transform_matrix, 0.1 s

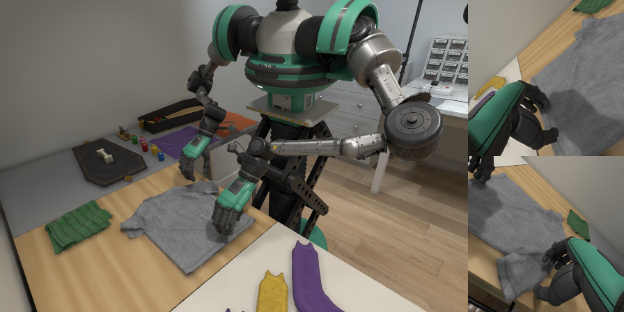R 327 -125 813, 4 0 -100, 100 5 4, 42, tips 15 18 124, 21 75 125, 4 75 125, -12 76 122, -27 78 109. L 406 114 801, 4 0 -100, -100 6 -4, 44, tips 15 -20 124, 21 -79 125, 4 -79 125, -12 -78 121, -28 -80 109. Base. Camera 771 537 1330, -59 -63 -50, -71 70 -5
right matrix: -0.048 0.998 0.040 0.327 0.999 0.048 -0.004 -0.125 -0.006 0.040 -0.999 0.813; gripper: 0.042; thumb: 0.015 0.018 0.124; index: 0.021 0.075 0.125; middle: 0.004 0.075 0.125; ring: -0.012 0.076 0.122; little: -0.027 0.078 0.109
left matrix: -0.056 -0.998 0.039 0.406 -0.998 0.056 -0.002 0.114 0.000 -0.039 -0.999 0.801; gripper: 0.044; thumb: 0.015 -0.020 0.124; index: 0.021 -0.079 0.125; middle: 0.004 -0.079 0.125; ring: -0.012 -0.078 0.121; little: -0.028 -0.080 0.109
base: 0.000 0.000 0.000

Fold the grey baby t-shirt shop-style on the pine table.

right matrix: -0.052 0.998 0.040 0.323 0.999 0.052 -0.003 -0.120 -0.005 0.040 -0.999 0.808; middle: 0.004 0.076 0.125; ring: -0.013 0.077 0.122
left matrix: -0.065 -0.997 0.039 0.384 -0.998 0.065 -0.003 0.117 0.000 -0.039 -0.999 0.807; gripper: 0.037; thumb: 0.015 -0.023 0.124; index: 0.021 -0.074 0.125; middle: 0.004 -0.074 0.125; ring: -0.012 -0.073 0.121; little: -0.028 -0.075 0.109
